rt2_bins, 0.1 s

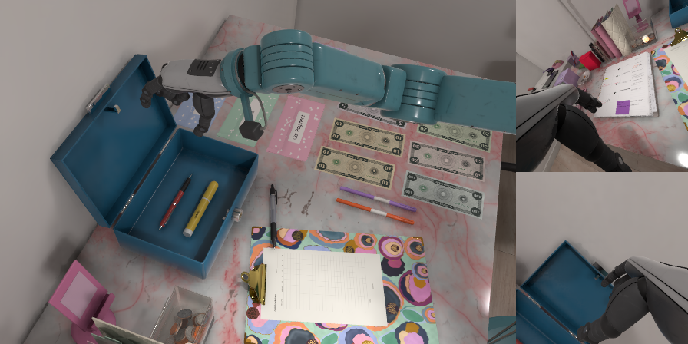R 642 -593 237, 25 -25 -94, 67 -65 35, 51, tips 15 1 124, 15 90 125, 6 43 75. L 408 -40 160, 0 0 -100, -100 0 0, 96, tips 15 12 123, 21 -106 124, 4 -106 125. Camera 775 -65 815, -28 -52 -80, -90 43 4

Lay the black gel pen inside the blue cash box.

0 116 133 118 130 131 132 160 128 132 122 128 123 122 128 128 128 128 128 128 128 128 128 0 128 128 128 128 128 128 128 128 128
